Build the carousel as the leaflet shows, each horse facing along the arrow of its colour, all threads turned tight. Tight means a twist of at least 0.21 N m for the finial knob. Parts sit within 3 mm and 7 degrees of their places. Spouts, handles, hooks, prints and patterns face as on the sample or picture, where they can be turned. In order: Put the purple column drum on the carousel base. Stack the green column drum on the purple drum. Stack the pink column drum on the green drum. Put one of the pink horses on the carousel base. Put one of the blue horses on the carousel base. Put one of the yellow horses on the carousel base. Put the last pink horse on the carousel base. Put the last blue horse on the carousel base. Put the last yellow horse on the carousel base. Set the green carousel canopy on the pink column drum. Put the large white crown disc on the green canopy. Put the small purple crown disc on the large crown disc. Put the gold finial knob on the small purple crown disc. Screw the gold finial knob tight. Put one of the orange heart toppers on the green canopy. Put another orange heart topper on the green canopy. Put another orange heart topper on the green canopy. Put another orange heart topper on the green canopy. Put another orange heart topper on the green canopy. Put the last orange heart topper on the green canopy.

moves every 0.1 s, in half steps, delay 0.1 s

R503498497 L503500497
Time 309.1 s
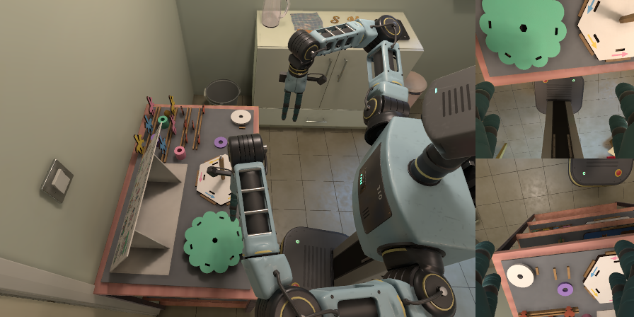C558 R546666410500600500484500401112t519434631i519566631m481566631r481434631e614624442 L504665322500600500516500599112t519566631i519434631m481434631r481566631e522626249

B500498502
B499494509
L501498499 B497489518
R504500501 B496483526
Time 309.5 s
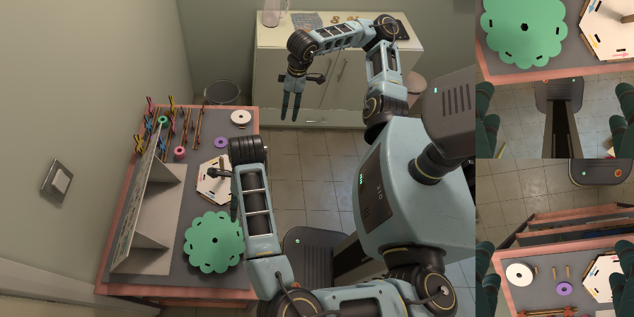C558 R544666410500600500486500401112t519434631i519566631m481566631r481434631e613623443 L505665321500600500514500599112t519566631i519434631m481434631r481566631e523626249

B495477534
B494472542
B493467550
B493462557
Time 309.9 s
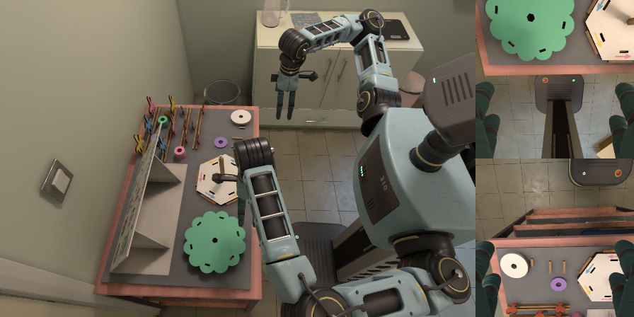C558 R538666412500600500497500400112t519434631i519566631m481566631r481434631e604624451 L509665319500600500503500600112t519566631i519434631m481434631r481566631e534626249

B492458563
B492455567
B491452572
B491450576
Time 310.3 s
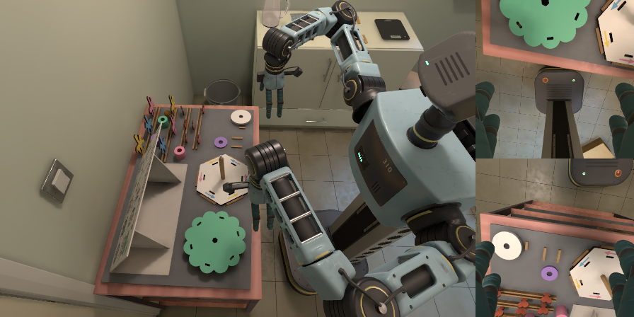C558 R526666413500600500517500401112t519434631i519566631m481566631r481434631e584624464 L515665316500600500484500599112t519566631i519434631m481434631r481566631e553626252

B491448579
B491446580
B491445582
B491446582
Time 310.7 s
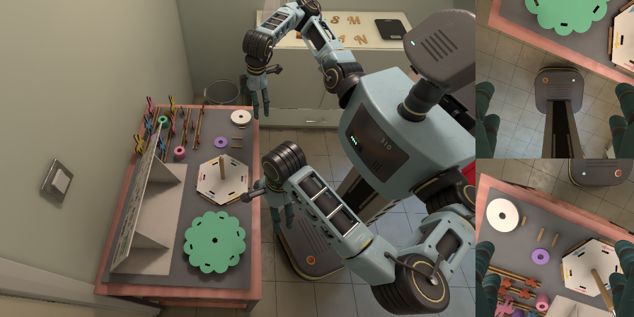C558 R512666412500600500540500408112t519434631i519566631m481566631r481434631e557623474 L524665315500600500460500592112t519566631i519434631m481434631r481566631e576626262

B491447581
B491448578
B491449575
B491452572
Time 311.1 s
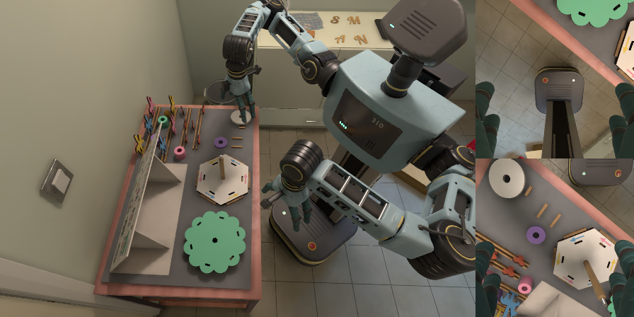C558 R498666407500600500561500421112t519434631i519566631m481566631r481434631e526623478 L533665316500600500439500580112t519566631i519434631m481434631r481566631e596626276

B492455568
B492459562
B493463555
B494468549
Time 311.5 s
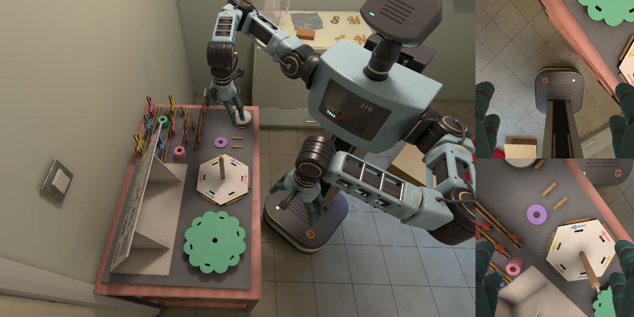C558 R487666400501600500575499434112t519434631i519566631m481566631r481434631e500623475 L540665318500600500425500566112t519566631i519434631m481434631r481566631e611626293

B495473542
B495478534
B496483525
B497489516
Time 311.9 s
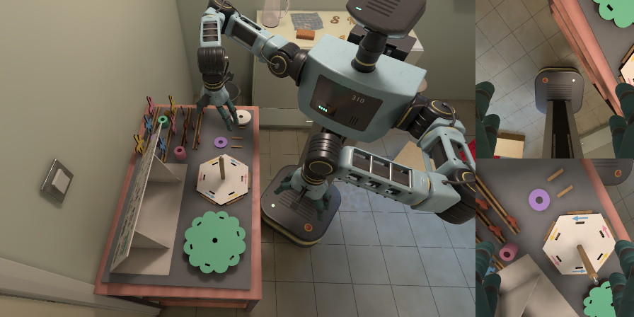C558 R482666395501600500583500444112t519434631i519566631m481566631r481434631e484623471 L544665320500600500417500556112t519566631i519434631m481434631r481566631e618626304

B499495508
hold
hold
hold
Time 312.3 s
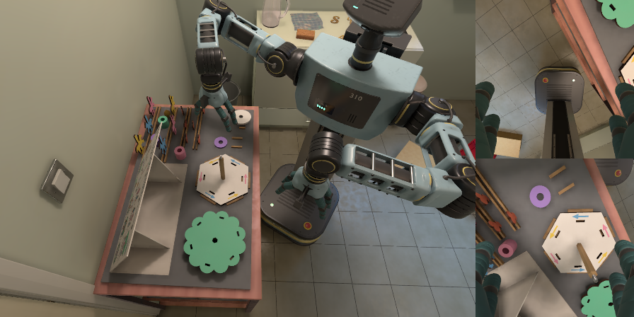C558 R481666394501600500584500445112t519434631i519566631m481566631r481434631e480623470 L545665320500600500416500555112t519566631i519434631m481434631r481566631e619626307

hold
hold
hold
hold
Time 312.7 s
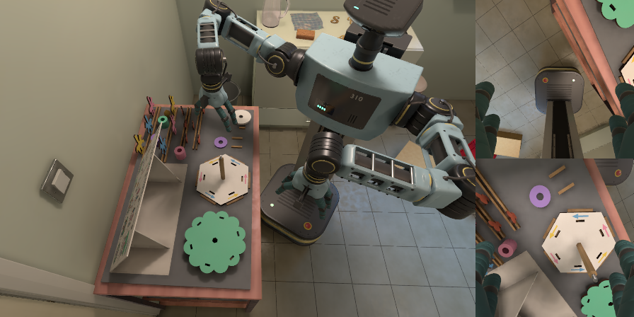C558 R481666394501600500584499445112t519434631i519566631m481566631r481434631e480624470 L545665320500600500416500555112t519566631i519434631m481434631r481566631e619626307

hold
L506484500
L508470500
L531462498
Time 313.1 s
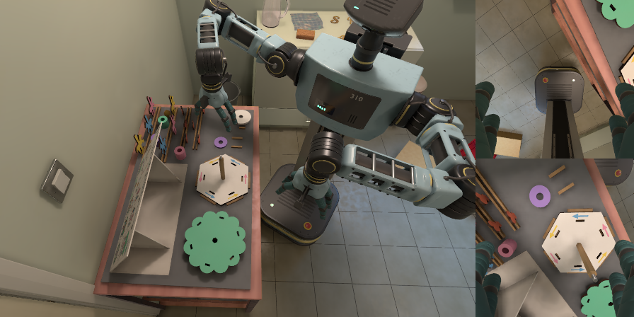C558 R481666394501600500584500445112t519434631i519566631m481566631r481434631e480624470 L545664320500600500416500555112t519566631i519434631m481434631r481566631e619625307

L558464491e555472496
L595470483e591474493
L620478477
L640482475
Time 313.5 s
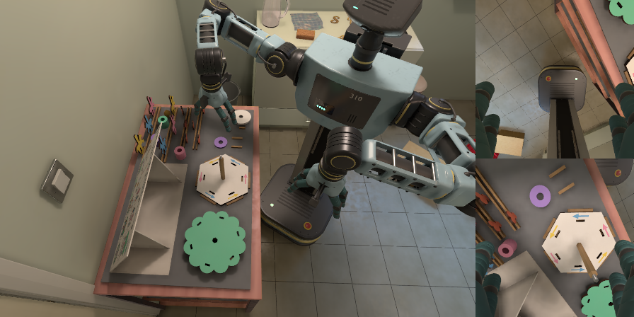C558 R481666394501600500584499445112t519434631i519566631m481566631r481434631e480624470 L555659318500600500416500555112t519566631i519434631m481434631r481566631e626622306

L650484473
L654486472
L653488473
L642488476
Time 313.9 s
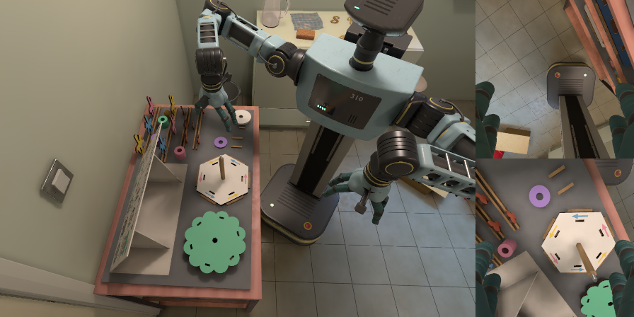C558 R481666394501600500584499445112t519434631i519566631m481566631r481434631e480624470 L578656314499600500416499555112t519566631i519434631m481434631r481566631e648623306

L626490477
L598492483
L572494488
L544496493
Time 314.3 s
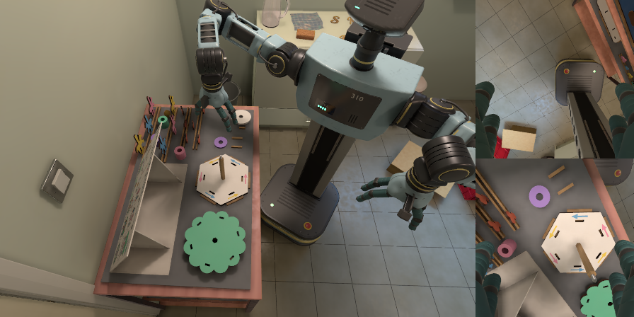C558 R482666394501600500584499445112t519434631i519566631m481566631r481434631e480624470 L597655310499600500416499555112t519566631i519434631m481434631r481566631e667628311

hold
hold
hold
hold
hold
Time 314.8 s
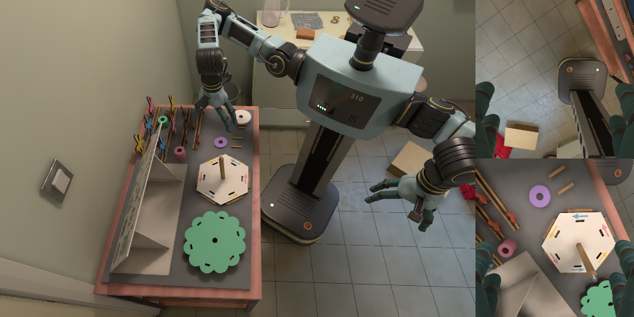C558 R481666394500600500584500445112t519434631i519566631m481566631r481434631e480623470 L601654309500600500416500555112t519566631i519434631m481434631r481566631e671629313

hold
hold
L503498503
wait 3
R499498507501502501500
R493494515503504506500e508488506
R483490528506508509500e517480517
R474484542508514514500e525472523
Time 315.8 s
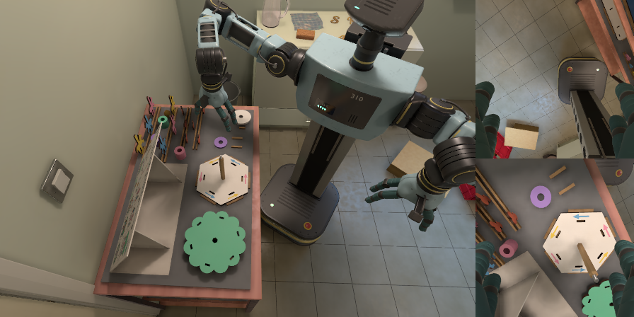C558 R481666395500600501583501445112t519434631i519566631m481566631r481434631e481623470 L601654309500600500416500555112t519566631i519434631m481434631r481566631e671629313

R465478556508520517500e535470533
R461476572510528518500e543472544
R458474589510534518500e555476556
R459476604508540514500e563488564
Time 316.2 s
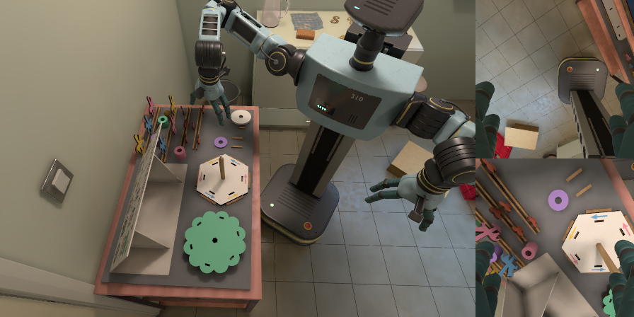C558 R476663402492600505577510437112t519434631i519566631m481566631r481434631e486619475 L601654309500600500416500555112t519566631i519434631m481434631r481566631e671629313

R463482614506544511500e570502572
R473490618500548506500e574520576
R484502619496548501500e576538574
R496514610492546494500e573554569
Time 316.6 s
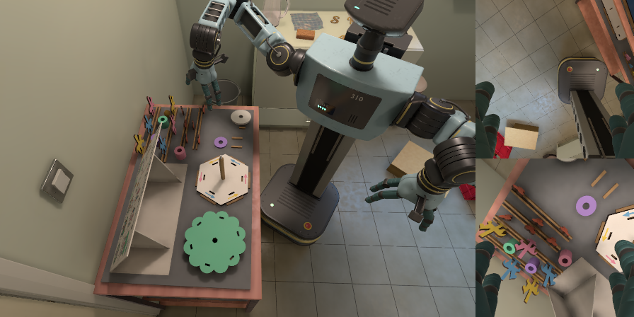C558 R469660419487599510560516422112t519434631i519566631m481566631r481434631e497618486 L601654309500600500416500555112t519566631i519434631m481434631r481566631e671629313

R505526596487542490500e566566559
R512532578486536486500e557566547
R516534560486530486500e548566537
R516532543487522487500e536558526
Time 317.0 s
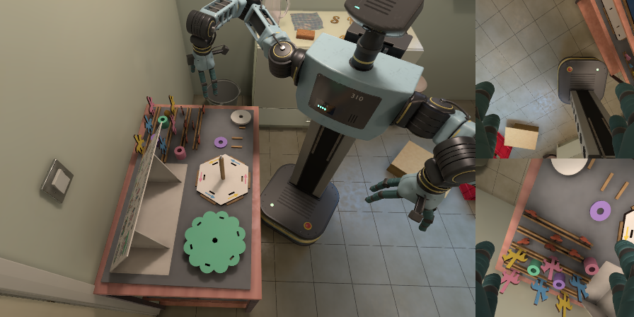C558 R469663435493600506540508409112t519434631i519566631m481566631r481434631e509627497 L601654310500600500416500555112t519566631i519434631m481434631r481566631e671629313

R515524527492514491500e525544517
R510516516494508494500e515528510
hold
R503502503
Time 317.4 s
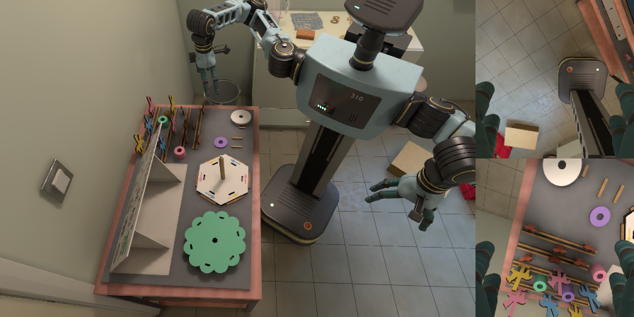C558 R471668441500600500531500405112t519434631i519566631m481566631r481434631e514635500 L601654310500600500416500555112t519566631i519434631m481434631r481566631e671629313

hold
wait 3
R504498501
hold
hold
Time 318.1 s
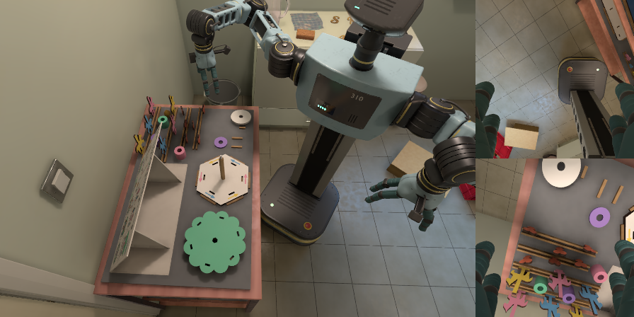C558 R471668441500600500530500405112t519434631i519566631m481566631r481434631e514636500 L601654310500600500416500555112t519566631i519434631m481434631r481566631e671629313

R503498503
hold
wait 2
R494486494500494500500e493482496
R483472486500486500500e479468487 Le503494503
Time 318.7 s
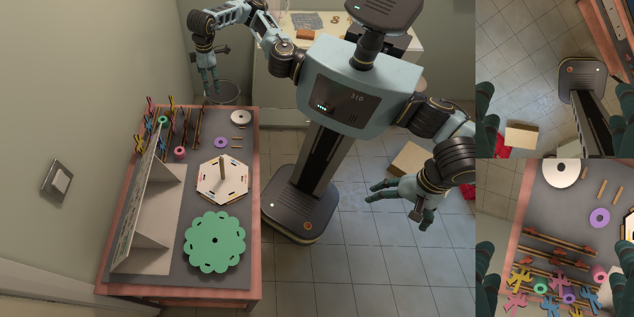C558 R472668441500600500530500405112t519434631i519566631m481566631r481434631e514636500 L601654310500600500416500555112t519566631i519434631m481434631r481566631e671629313

R458458466500468500500e452448471
R433450445500448500500e427440454
R412446427500426500500e407438434
R398446415499408501500e399444417
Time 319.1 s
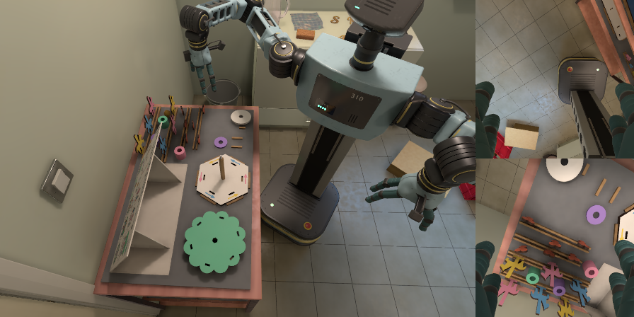C558 R466662437501600501544500410112t519434631i519566631m481566631r481434631e508629497 L601654310500600500416500555112t519566631i519434631m481434631r481566631e671629314

R394446411499398501500e398462407
R396448411499394501500e402476400
R406452418499400501500e412496401
R415458430497410500500e440470407
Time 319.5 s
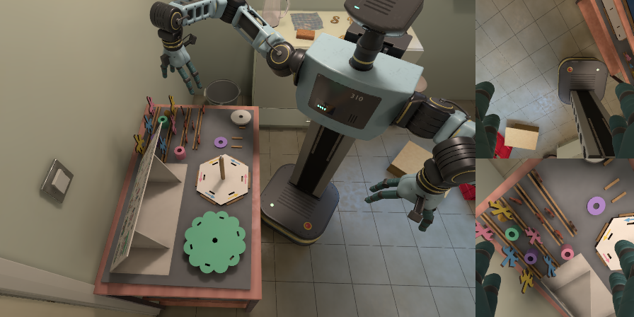C558 R449653423501600501583500444112t519434631i519566631m481566631r481434631e491621482 L601654309500600500416500555112t519566631i519434631m481434631r481566631e672628314

R416460434497414500500e470432406
R409454427499408501500e483406385
R403448415497402503500e480412357
R401446407497404503500
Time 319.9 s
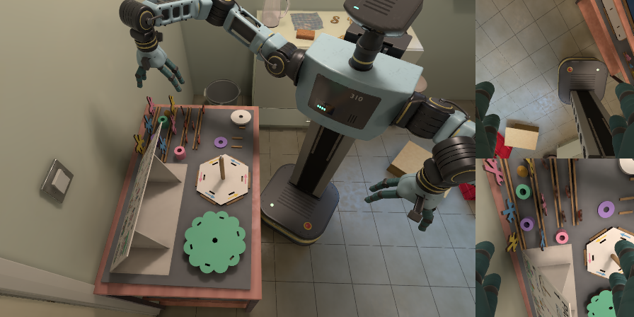C558 R434646413502600501600498491112t519434631i519566631m481566631r481434631e483612467 L601654310500600500416500555112t519566631i519434631m481434631r481566631e672628314

R408452411497416503500
R429464427497436506500
R453476449497456506500
R475484471
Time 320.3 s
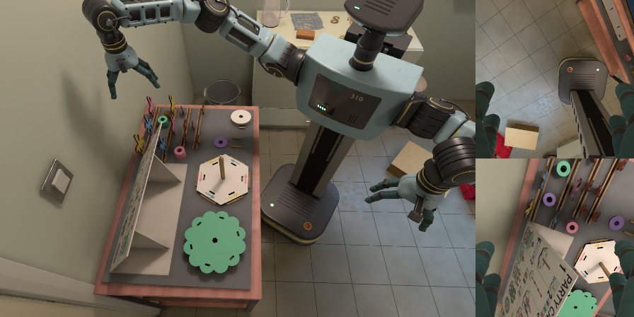C558 R419638400502600501593498537112t519434631i519566631m481566631r481434631e480604440 L601654309500600500416500555112t519566631i519434631m481434631r481566631e672628314

hold
hold
hold
hold
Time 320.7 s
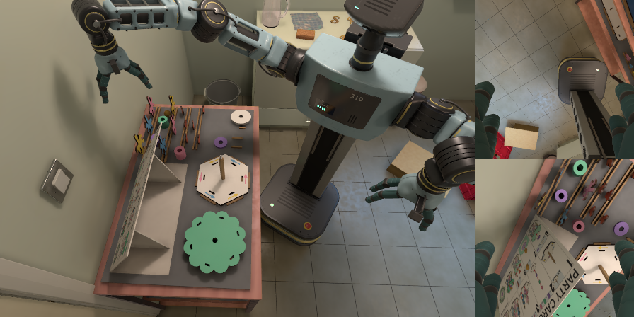C558 R415637396500600500588500547112t519434631i519566631m481566631r481434631e479605432 L601654310500600500416500555112t519566631i519434631m481434631r481566631e672628314

R503486503500498500500t500503500i500497500m500497500r500503500
R503480506500494500500t500512500i500488500m500488500r500512500
R501502513500484500500
R498538521500474500500t500511500i500489500m500489500r500511500
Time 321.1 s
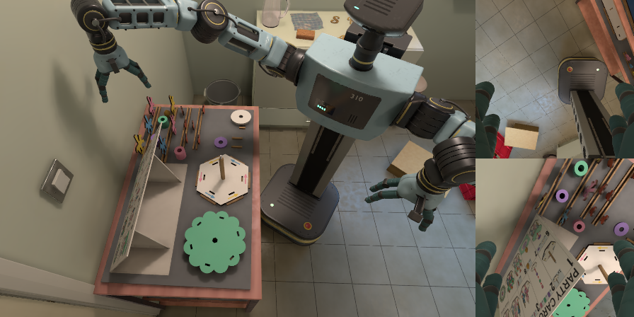C558 R415635396500600500588500548108t519438631i519562632m481562632r481438632e479605430 L601654309500600500416500555112t519566631i519434631m481434631r481566631e672628314

R495584530500460500500t500511499i500490499m500490499r500510499
R495618535500446500500t500511500i500489500m500489500r500511500
R494644540500432500500t500511500i500489500m500489500r500511500
R495656541500424500500t500512500i500488500m500488500r500512500
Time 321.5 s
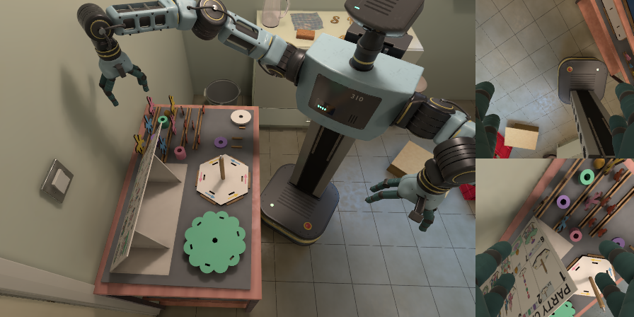C558 R414645400500600500577500564080t519453631i519549631m481549631r481451631e478607439 L601654309500600500416500555112t519566631i519434631m481434631r481566631e672628314

R495662541500422500500t500512500i500489500m500489500r500511500
R497662542499422499500t500506500i500489500m500489500r500511500e484576561
R497662540499430499500t500505500i500495500m500495500r500505500e487574547
R497658537499442501500t500503500i500495500m500495500r500505500e487570535
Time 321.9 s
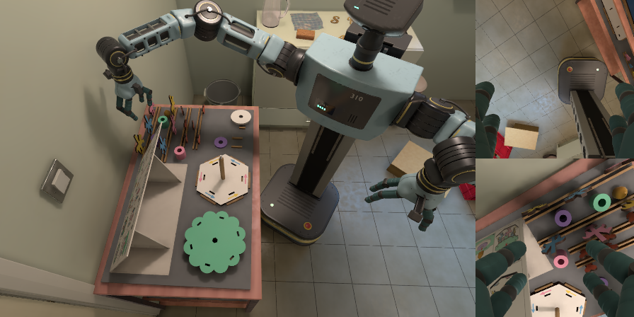C558 R413671406500600501544499590054t519466631i519536631m481536631r481464631e475618451 L601654310500600500416500555112t519566631i519434631m481434631r481566631e672628314

R498650527499460501500t500504499i500495499m500495499r500505499
R501638518499476501500t500509498i500486497m500486497r500514497
R501610510t500503499i500495499m500495499r500505499
R503580506t500498501i500502501m500502501r500498501
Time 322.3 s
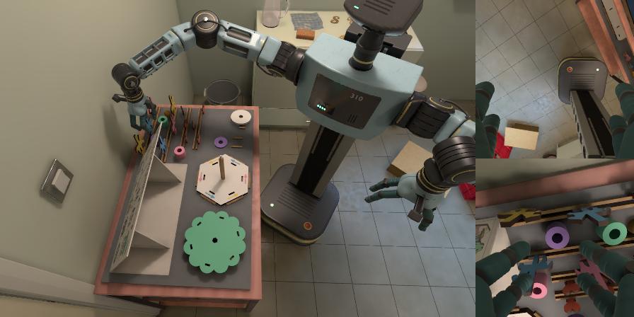C558 R412697411500600500518500598043t519471630i519529631m481529631r481471631e473627455 L601654310500600500416500555112t519566631i519434631m481434631r481566631e672628314

R503546503i500506501m500506501r500494501
hold
hold
hold
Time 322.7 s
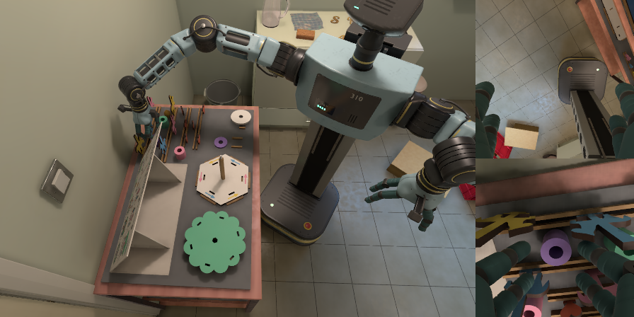C558 R412707412500600500516500599045t519469631i519530631m481530631r481470631e472630454 L601654309500600500416500555112t519566631i519434631m481434631r481566631e672628314

hold
R507512501t500501500
R511528503t500507499i500491499m500491499r500509499
R514550503t500504500i500496500m500496500r500504500
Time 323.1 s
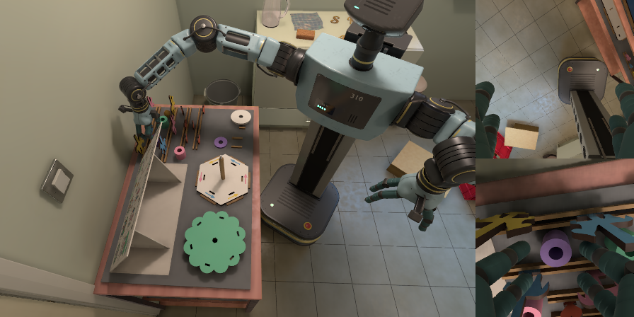C558 R412708412500600500517500599046t519469631i519531631m481531631r481469631e472630454 L601654310500600500416500555112t519566631i519434631m481434631r481566631e672628314

R514562503t500508498i500488498m500488498r500512498
R510560502t500499500i500501500m500501500r500499500
R507548501i500502501m500502501r500498501
R504530501
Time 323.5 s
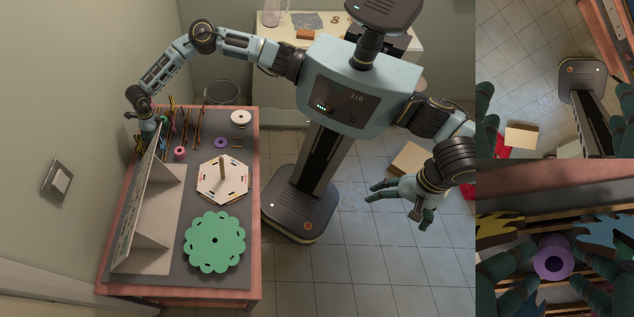C558 R414718412500600500517500599033t519475630i519524630m481524630r481476630e472632453 L601654310500600500416500555112t519566631i519434631m481434631r481566631e672628314

hold
Ri500501500m500501500r500499500
hold
R503498500
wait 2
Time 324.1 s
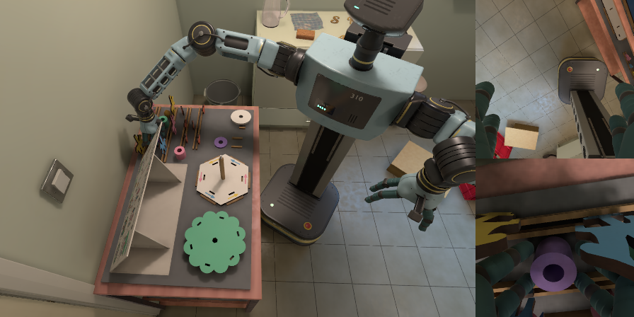C558 R414721412500600500517500599039t519472631i519527631m481527631r481473631e471633451 L601654310500600500416500555112t519566631i519434631m481434631r481566631e672628314

hold
R503496500
hold
R503496500
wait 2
Rt500505500i500495500m500495500r500505500
hold
Ri500495500m500495500r500505500
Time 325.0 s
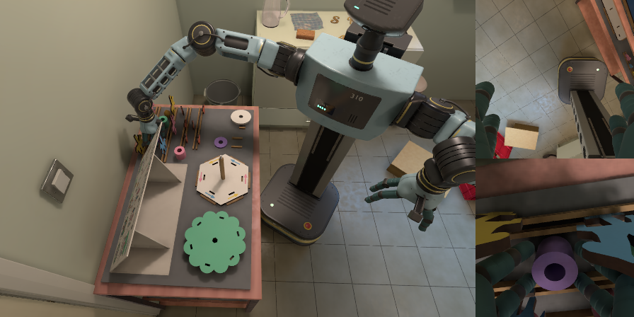C558 R414721412500600500517500599035t519475631i519526631m481526631r481474631e471633451 L601654310500600500416500555112t519566631i519434631m481434631r481566631e672628314

Rt500504500i500495500m500495500r500505500
Rt500504500i500495500m500495500r500505500
Rt500504500i500495500m500495500r500505500
Rt500502500i500501500m500495500r500499500
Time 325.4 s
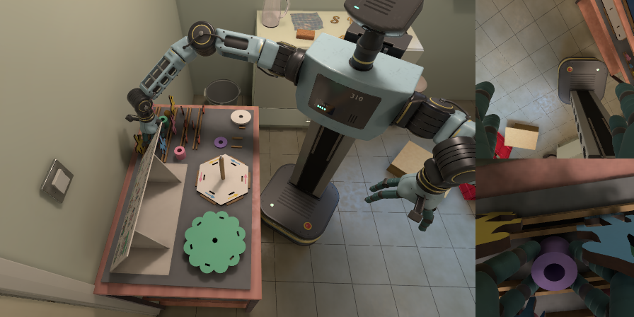C558 R414721412500600500517500599026t519479631i519521631m481520631r481479631e471633451 L601654310500600500416500555112t519566631i519434631m481434631r481566631e672628314

Ri500497499m500498499r500502499
Rt500504499i500492498m500494498r500507498
Rr500508498
Ri500494498
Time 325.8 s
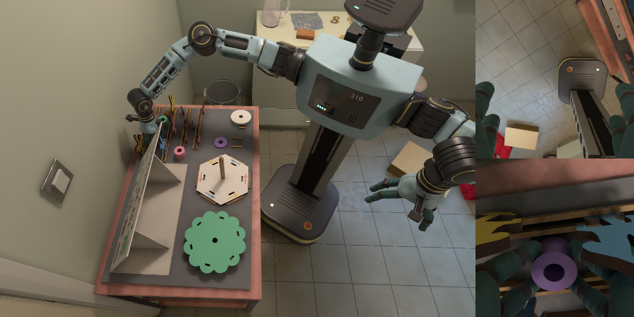C558 R414721412500600500517500599022t519481631i519519631m481518631r481481631e471633451 L601654310500600500416500555112t519566631i519434631m481434631r481566631e672628314

hold
Rr500505499
hold
hold
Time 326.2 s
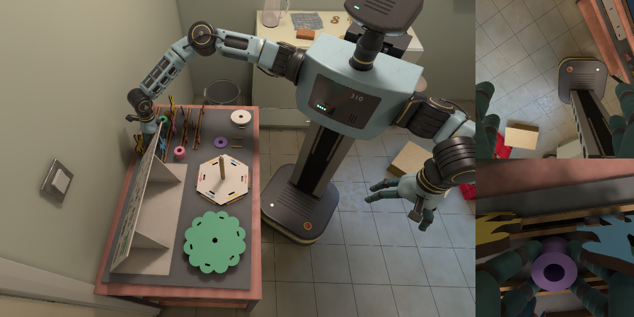C558 R414721412500600500517500599021t519481631i519518631m481518631r481482631e471633451 L601654310500600500416500555112t519566631i519434631m481434631r481566631e672628314

R503480500
R503458500
R504422501
R506390500e511486534
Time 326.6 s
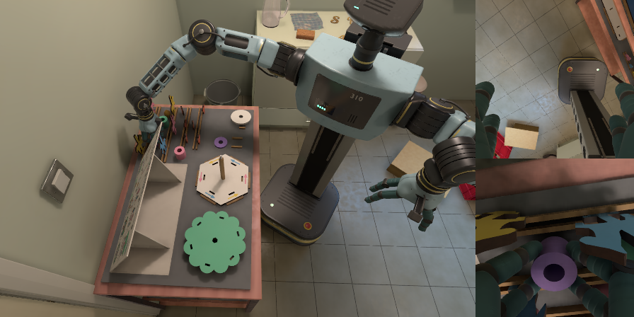C558 R414717412500600500517500599021t519481631i519518631m481518631r481482631e472632452 L601654309500600500416500555112t519566631i519434631m481434631r481566631e672628314

R513366496
R524354490501502499500
R540350481503504500500
R555350471503508500500
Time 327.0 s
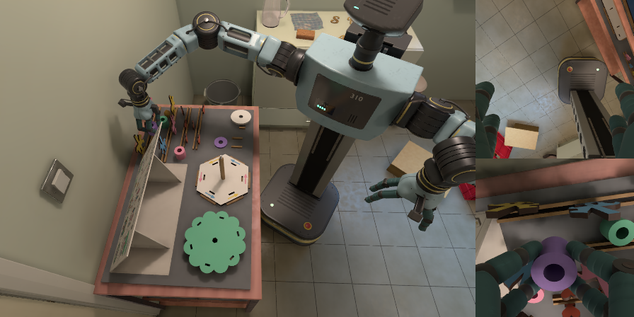C558 R416697410500600500517500599021t519481631i519518631m481518631r481482631e474630459 L601654310500600500416500555112t519566631i519434631m481434631r481566631e672628314

R568348461500508500500
R577348458500510500500
R583354456501512499500e513452496
R584368454501512499500e513444487
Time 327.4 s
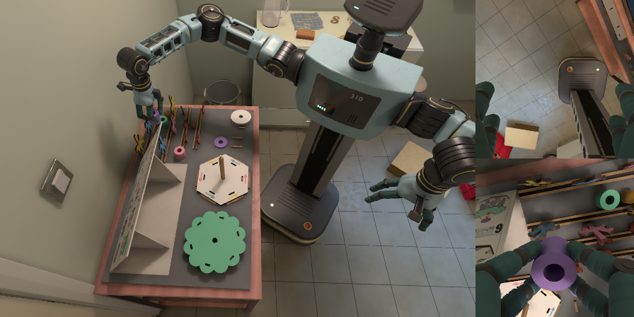C558 R426673404499600500522501598021t519481631i519518631m481518631r481482631e476625462 L601654310500600500416500555112t519566631i519434631m481434631r481566631e672628314

R593392449501514499500e513446485
R601420443501516499500
R612456435500520497500
R621486429500520497500
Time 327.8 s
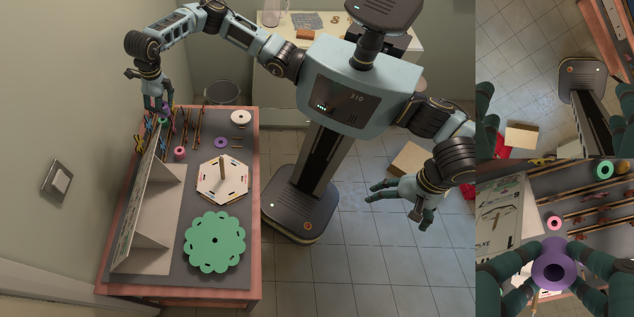C558 R440656395499600501530500596021t519481631i519518631m481518631r481482631e478617461 L601654309500600500416500555112t519566631i519434631m481434631r481566631e672628314

R630518424499522499500
R635540421499522499500
R640558420499524499500
R640564420499522496500
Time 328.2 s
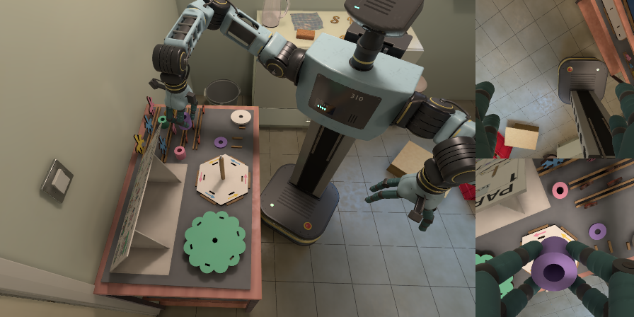C558 R460659383498600501541500591021t519481631i519518631m481518631r481482631e480610457 L601654309500600500416500555112t519566631i519434631m481434631r481566631e672628314

R634568425499520496500e506462432
R620566434499518496500e506468429
R591562450e502480439
R561554468497508497500e501490455
